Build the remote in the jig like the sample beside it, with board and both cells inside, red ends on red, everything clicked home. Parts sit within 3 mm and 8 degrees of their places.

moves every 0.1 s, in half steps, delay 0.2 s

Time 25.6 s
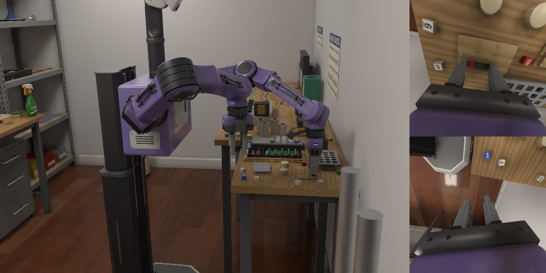C517 R522617580500600500598500520028e481542511 L593646608500600500517500599047e538563665

L445454562500580500500
L432466578500606500500e497448619
L427480584500626500500e496468625
L426488582500634502500e494488625
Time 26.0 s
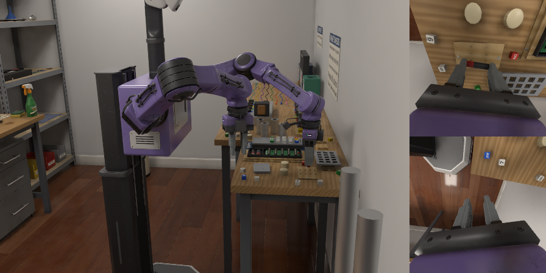C517 R522617580500600500598500520028e481542511 L589638613501600500536500593047e538555674

L430494579500638502500e492504616
L433496576502640502500e489514610
L437498573502640500500e486520605
L436498571502640500500e481524601
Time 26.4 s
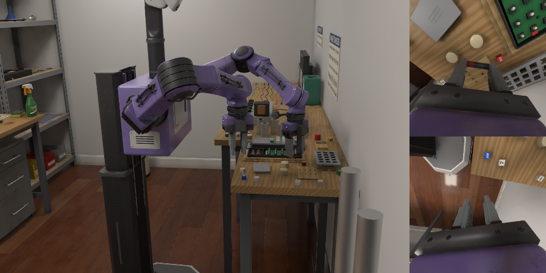C517 R522617580500600500598500520028e481542511 L578635625500600499587500550047e537551693

L436498569500640500500e476528598
L436498571500638500500e472532595
L436496571502638500500e467534592
L435496574502638500500e461536591
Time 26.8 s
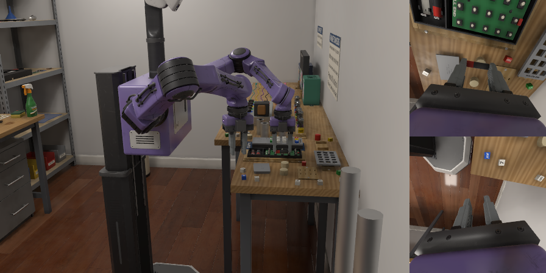C517 R522617580500600500598500520028e481542511 L568635636500600500597499477047e534554710

L432498578502638500500e453538593
L429498583502636500500e443542595
L423504588502630502500
L423514588502618502500
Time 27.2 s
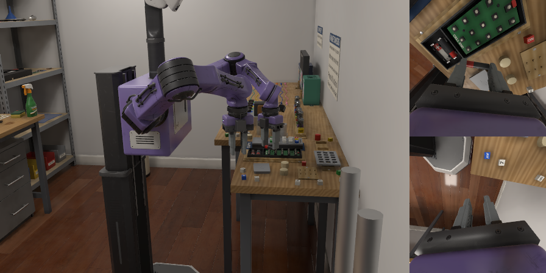C517 R522617580500600500598500520028e481542511 L558634648501600500555499417047e528560724

L438528569500586502500
L458538547500552502500
L476532523
L490520510
